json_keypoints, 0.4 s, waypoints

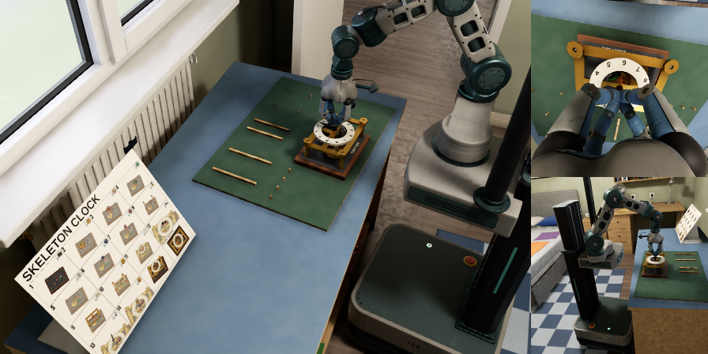R 436 35 136, 1 0 -100, 56 83 1, 0, tips 0 -9 154, 9 0 154, 0 9 154, -8 0 154. Base. Camera -13 1253 1139, 35 -62 -70, -87 -49 0
{"arm": {"points": [435.0, 34.2, 256.5, 430.3, 26.3, 136.4, 441.6, 42.8, 136.6], "thumb": [0.0, -8.9, 154.2], "index": [8.5, 0.0, 154.3], "middle": [0.0, 8.5, 154.2], "ring": [-8.5, 0.0, 154.4]}, "base": [0.0, 0.0, 0.000]}

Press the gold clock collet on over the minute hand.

{"arm": {"points": [435.9, 34.0, 246.9, 429.6, 25.2, 127.0, 440.7, 41.8, 126.8], "thumb": [0.0, -9.5, 156.0], "index": [7.8, 0.0, 155.1], "middle": [0.0, 8.2, 155.3], "ring": [-8.1, 0.0, 155.3]}, "base": [0.1, 0.0, 0.000]}
